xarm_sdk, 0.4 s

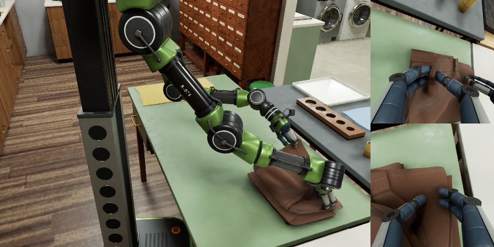R 685 -259 856, 37 12 -92, 21 -98 -4, 24, tips 0 -21 145, 12 20 147, -12 20 146. L 633 -38 945, 55 -16 -82, 25 -91 34, 5, tips 0 12 143, 12 -9 145, -12 -11 145. Base. Camera 136 -1063 1687, 5 85 -52, 100 -6 0
right.set_servo_cartesian([685.0, -258.9, 855.9, -177.3, -22.9, 11.1])
right.set_gripper_position(162)
right.move_thumb(0.0, -21.0, 145.3)
right.move_index(11.5, 20.2, 146.8)
right.move_middle(-11.5, 20.0, 146.5)
left.set_servo_cartesian([633.0, -37.9, 944.5, 157.7, -27.2, 25.8])
left.set_gripper_position(33)
left.move_thumb(0.0, 11.7, 142.9)
left.move_index(11.5, -9.4, 144.6)
left.move_middle(-11.5, -11.2, 144.9)
base.move(0.0, 0.0, 0.0)

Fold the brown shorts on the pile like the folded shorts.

right.set_servo_cartesian([684.6, -258.4, 851.2, -176.9, -22.9, 11.0])
right.set_gripper_position(192)
right.move_thumb(0.0, -21.2, 145.6)
right.move_middle(-11.5, 28.6, 149.6)
left.set_servo_cartesian([607.8, -46.9, 988.0, 158.1, -34.2, 24.8])
left.set_gripper_position(0)
left.move_thumb(0.0, -4.3, 134.9)
left.move_index(11.5, 2.1, 139.6)
left.move_middle(-11.5, 1.6, 139.2)
base.move(0.0, 0.2, 0.0)
